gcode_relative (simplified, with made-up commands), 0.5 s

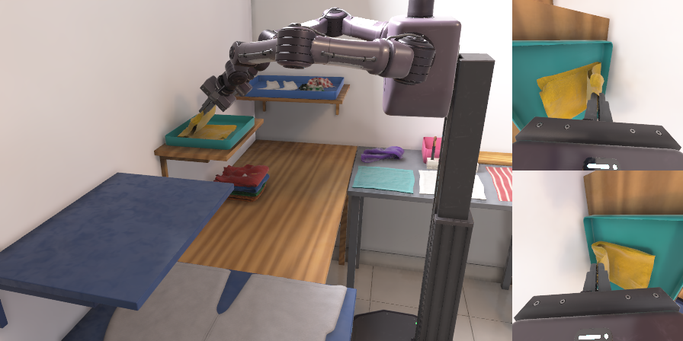R 729 -68 1242, 70 20 -69, -71 1 -71, 2. L 731 74 1237, 69 -21 -69, 71 0 71, 2. Base. Camera 113 1418 1624, 28 -88 -39, -95 -30 -3

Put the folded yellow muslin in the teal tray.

T1 G91 G1 X-23.6 Y1.3 Z-25.7 A0.0 B0.5 C0.0 S0.0
T2 G91 G1 X-23.5 Y0.8 Z-24.1 A0.0 B0.8 C0.1 S0.0
